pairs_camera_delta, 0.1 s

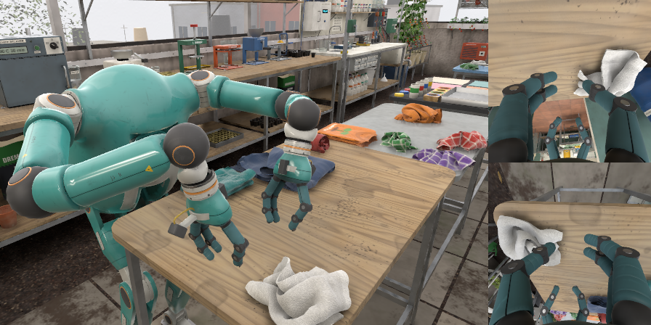R -37 173 659, 23 85 47, -78 -13 61, 43, tips 0 -31 146, 12 30 147, -12 29 147. L 87 126 774, -18 98 7, 69 18 -70, 38, tips 0 28 146, 12 -27 147, -12 -27 147. Base. Camera 1317, -1 -92 -39

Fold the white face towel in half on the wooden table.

R: position x=+15 y=+7 z=+3 rotation rx=-1.1 ry=+0.5 rz=+1.4 grip=+1 thumb thumb_x=+0 thumb_y=+0 thumb_z=+0 index index_x=+0 index_y=+0 index_z=+0 middle middle_x=+0 middle_y=+1 middle_z=+0 | L: position x=+2 y=+11 z=-7 rotation rx=-1.9 ry=-7.5 rz=+1.0 grip=-3 thumb thumb_x=+0 thumb_y=-1 thumb_z=+0 index index_x=+0 index_y=+2 index_z=+0 middle middle_x=+0 middle_y=+2 middle_z=+0 | base forward=+0 left=+0 turn_left=+0.0
